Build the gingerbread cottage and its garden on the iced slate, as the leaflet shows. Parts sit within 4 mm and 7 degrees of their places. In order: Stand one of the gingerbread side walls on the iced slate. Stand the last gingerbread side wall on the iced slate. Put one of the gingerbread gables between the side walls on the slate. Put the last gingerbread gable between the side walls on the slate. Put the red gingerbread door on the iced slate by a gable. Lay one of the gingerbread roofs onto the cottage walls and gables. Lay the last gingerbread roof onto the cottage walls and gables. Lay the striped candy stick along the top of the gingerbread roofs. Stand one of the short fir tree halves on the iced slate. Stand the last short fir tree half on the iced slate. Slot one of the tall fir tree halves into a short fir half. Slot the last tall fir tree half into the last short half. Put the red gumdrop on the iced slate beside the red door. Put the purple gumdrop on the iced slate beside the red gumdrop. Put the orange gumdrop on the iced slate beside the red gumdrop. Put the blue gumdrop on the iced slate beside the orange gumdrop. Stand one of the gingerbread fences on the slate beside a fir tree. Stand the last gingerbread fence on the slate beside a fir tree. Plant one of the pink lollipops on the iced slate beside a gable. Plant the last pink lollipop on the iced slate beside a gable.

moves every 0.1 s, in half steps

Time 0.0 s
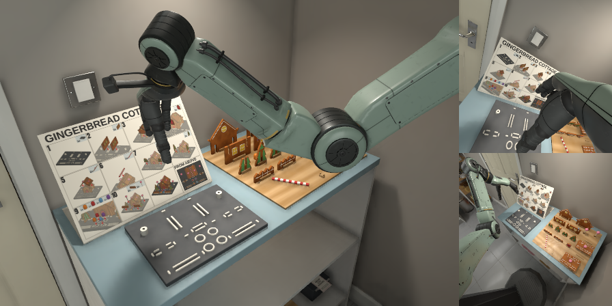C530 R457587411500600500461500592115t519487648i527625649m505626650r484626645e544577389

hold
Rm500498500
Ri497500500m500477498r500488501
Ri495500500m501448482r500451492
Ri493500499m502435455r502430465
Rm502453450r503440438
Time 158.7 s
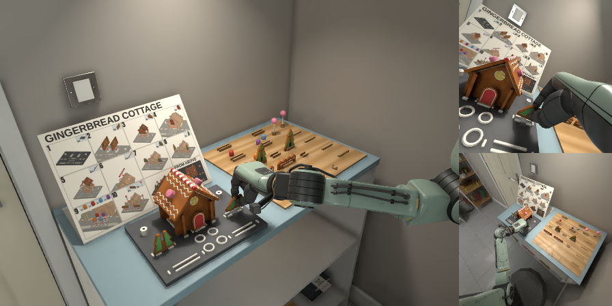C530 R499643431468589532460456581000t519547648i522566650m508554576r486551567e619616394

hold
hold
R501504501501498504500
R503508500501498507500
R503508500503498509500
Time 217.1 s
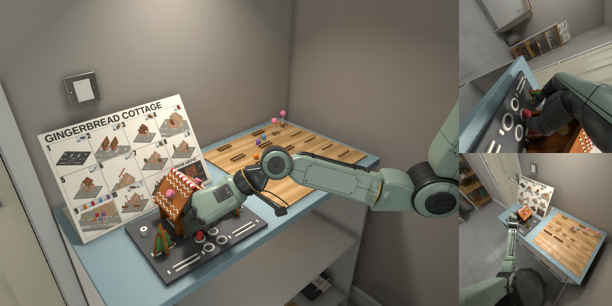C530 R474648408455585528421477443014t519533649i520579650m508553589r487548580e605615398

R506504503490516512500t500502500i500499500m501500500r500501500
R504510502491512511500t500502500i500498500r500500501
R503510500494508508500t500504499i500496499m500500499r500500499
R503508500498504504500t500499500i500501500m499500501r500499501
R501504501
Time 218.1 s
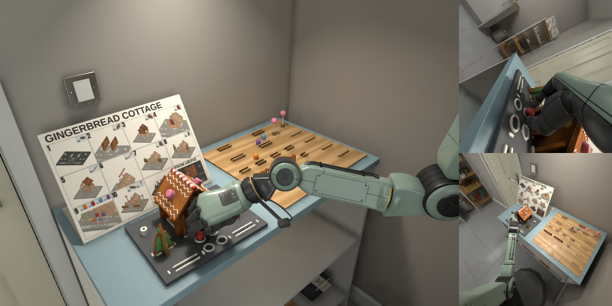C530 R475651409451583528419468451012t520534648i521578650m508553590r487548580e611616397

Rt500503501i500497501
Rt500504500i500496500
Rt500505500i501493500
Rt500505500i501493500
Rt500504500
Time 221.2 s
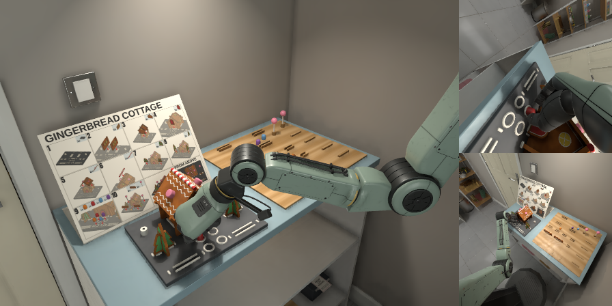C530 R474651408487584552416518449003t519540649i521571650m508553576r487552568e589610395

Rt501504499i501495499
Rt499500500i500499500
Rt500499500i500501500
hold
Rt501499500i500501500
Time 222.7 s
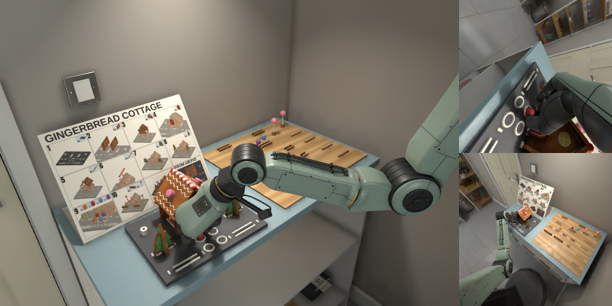C530 R474651408487585552416518449013t520533649i520580651m508551587r487549579e589610395

R504484496
R504480496
R504478496m499501502
R503482497
hold
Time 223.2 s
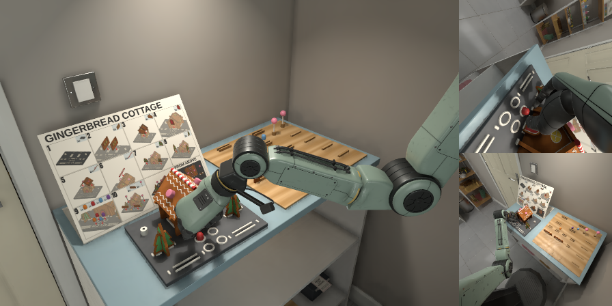C530 R475646407487585552416518449013t520533649i520579651m508552589r487549579e589610395

hold
hold
R500480500
R500458500
R501438501
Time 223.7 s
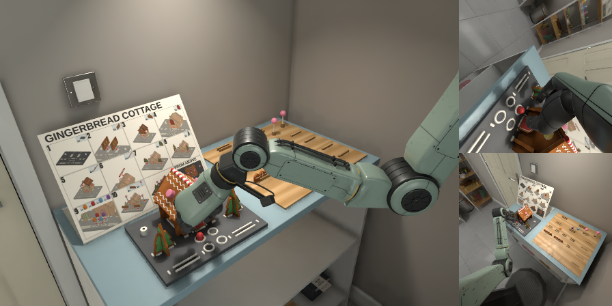C530 R475640407486585552416518449013t520534649i520579651m508552590r487549579e588610395

R503424506499502499500
R505414514
R508408528499502501500
R514414547499502501500
R521426563497504500500
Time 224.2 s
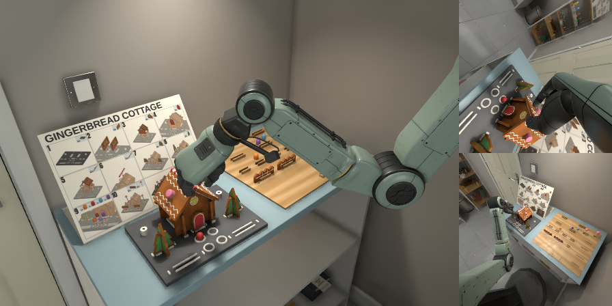C530 R478617414486585550415516450013t520534649i520579651m508552590r487549579e582607397

R528444579496504501500
R530462590496504501500
R531482597496504501500
R531496597497506503500
R534506597497506503500
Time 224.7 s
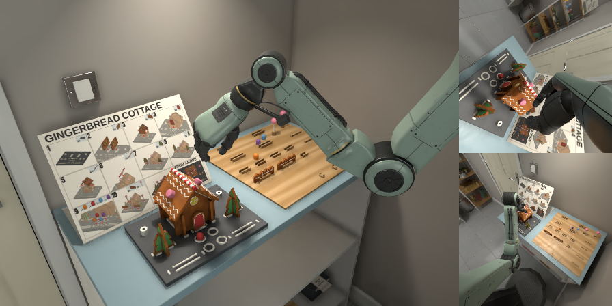C530 R486610439485587547413511453013t520534649i520579651m508552590r487549579e583607407

R533512596497504503500
R533516596497504503500
R533518596497506503500
R533520596494506503500
R532522594496504504500
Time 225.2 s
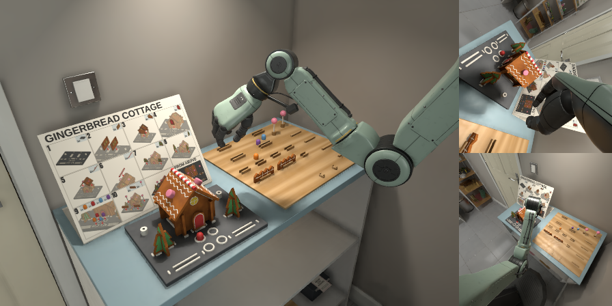C530 R496615465485589544411506456013t520534649i520579651m508552590r487549579e589607417

R532522594497504503500
R533526593497504503500
R533528593497504503500
R533532590497504503500
R530532590497504503500
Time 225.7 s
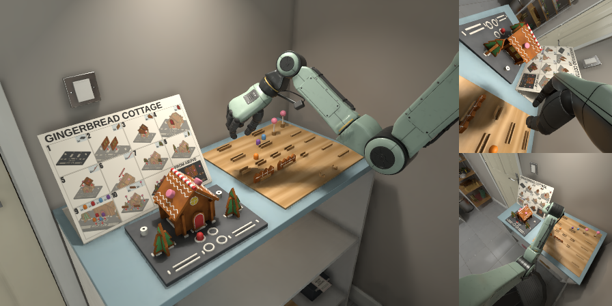C530 R505623491483590541409502459013t520534649i520579651m508552590r487549579e593606426

R530534590497504503500
R530536590496506504500
R532536589496506504500
R532538589497504503500
R532538589497504503500
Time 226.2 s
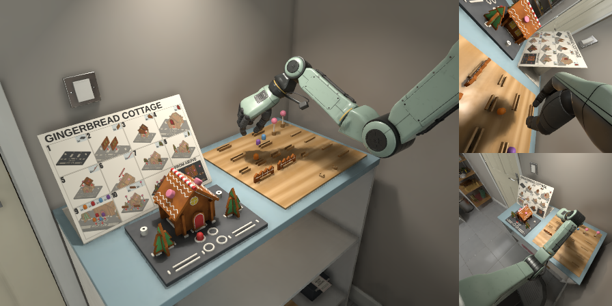C530 R514633515482591538407498462013t520534649i520579651m508552590r487549579e595602438

R532538589497504503500
R530536584498504504500
R526534574498504504500
R521534560499504501500
R513534534
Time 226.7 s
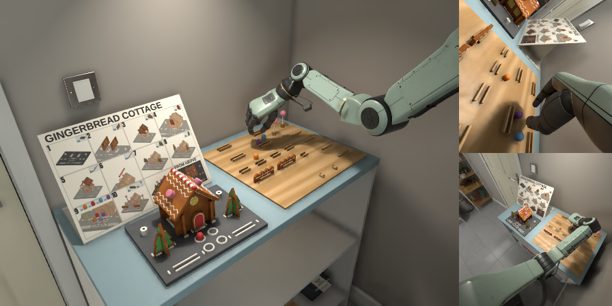C530 R521643535481592535406494466013t520534649i520579651m508552590r487549579e596594452

R507534510
R501522499
hold
hold
hold
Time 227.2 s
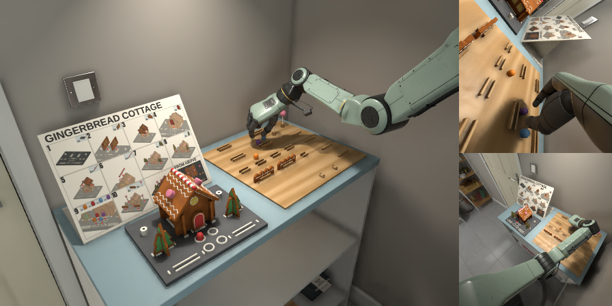C530 R521647535481591536406494466013t520534649i520579651m508552590r487549579e597593453

R497512497
R497522494500498503500
R499526493
R502524496500500500500
R500514497
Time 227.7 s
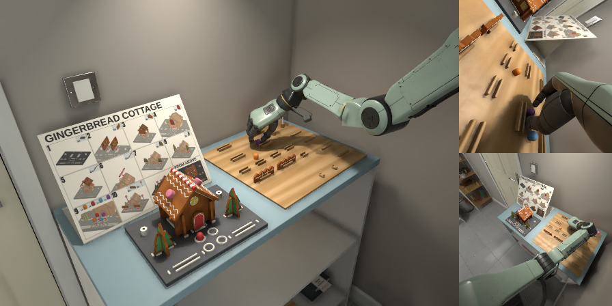C530 R521653534480591536406494465013t520534649i520579651m508552590r487549579e597594452

hold
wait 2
Rt500504500i501494500
Rt500505500i501493500
Rt500505500i501493500
Rt500505500i501493500
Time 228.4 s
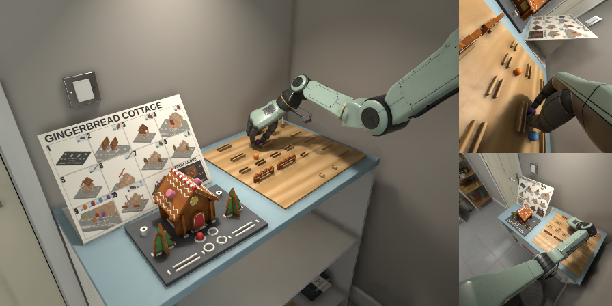C530 R521653534480591536406494465006t520538649i521573651m507552590r487549579e597594452

Rt499502500
Rt500503499i500495498m500500499
Rt501508498i501492497m501500496r500500497
Rt501511496i501490496
Rm500500496r500500496
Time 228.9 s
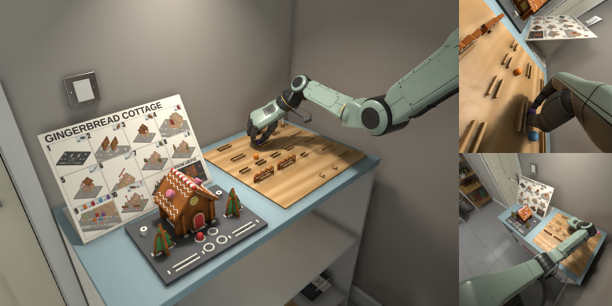C530 R521653534480591536406494465004t519538649i521570650m508553587r487549577e597594452

Rt502512497i502489497m500500496r500500497
Rm500500496r500500497
Rm500500496r500500497
Rt501511497m500500496r500501497
R501490499
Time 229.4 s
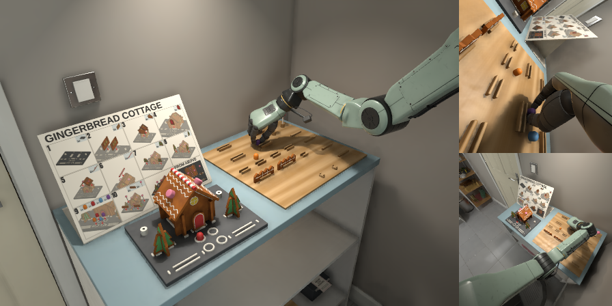C530 R521653534480591536406494465004t520539649i522571651m508553581r487549572e597594452

R502470496m500500497r500501497
R502462476501496501500m500500497r500501497
R500468448503492503500
R501478422504488504500t502511497m500501498r500501498
R502480407504486504500
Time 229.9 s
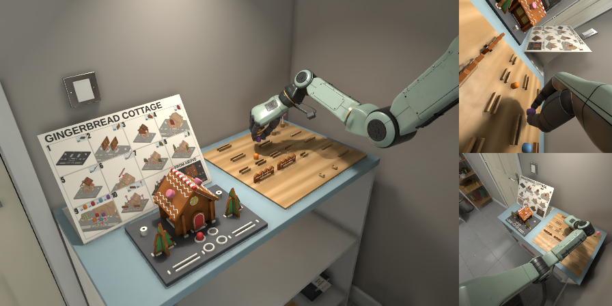C530 R521645524476590537409492460004t519539649i522571651m508553577r487551568e600600443

R504482400504484504500
R503484398504482504500
R503484398504482504500
R503482398504482504500
R500482398504482504500
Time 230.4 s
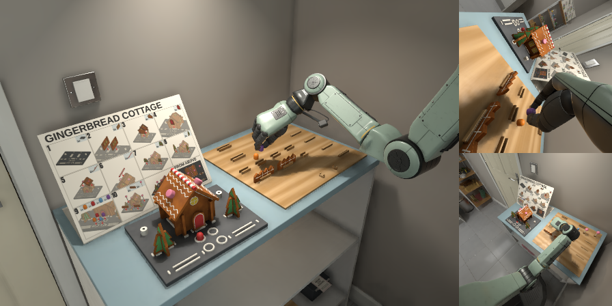C530 R521639497467587537416491446004t520539649i522571651m508554576r487551568e606610424

R498482400504482504500
R494482398503482506500
R490480399503482506500
R484480402506482506500
R478480402506480506500
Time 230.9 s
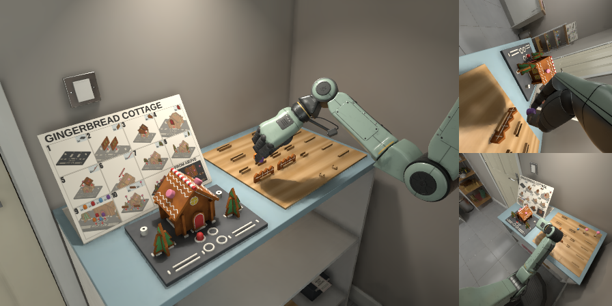C530 R518634469457583536426491433004t520539649i522571651m508554576r487551568e613615409

R473478405504480507500
R467476407504480507500
R463478409506480506500
R457478411506478506500
R454482414504478507500
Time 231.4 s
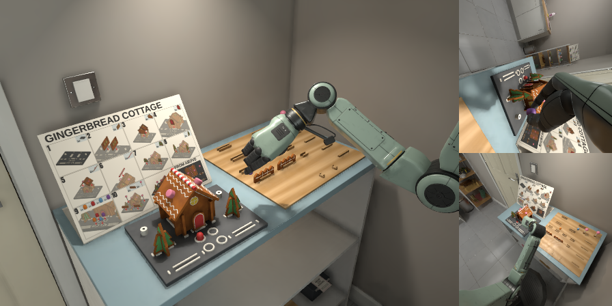C530 R508627444447579532441492420004t520539649i522571651m508554576r487551568e614616403

R451488414504480507500
R448502417504480507500
R445520419504480507500
R445540431503484506500
R449560444501488504500
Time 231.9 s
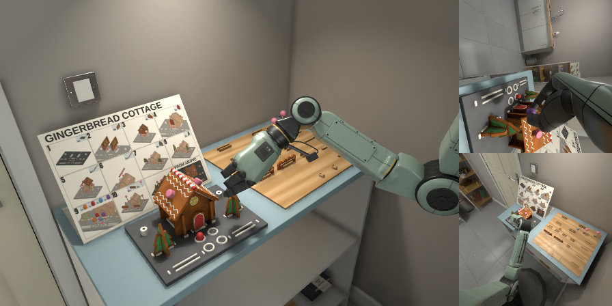C530 R493630421438574526455494411004t520539649i522571651m508554576r487551568e611615401

R457570458501492504500
R467570471
R476562484
R483550491500498500500
R490532496
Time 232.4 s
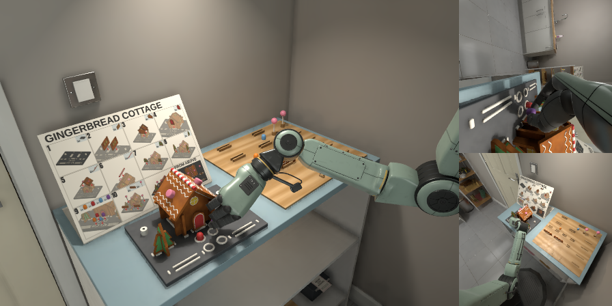C530 R485647414436573524459494409004t520539649i522571651m508554576r487551568e610615400

R496514498
hold
hold
R501500501
R499504501
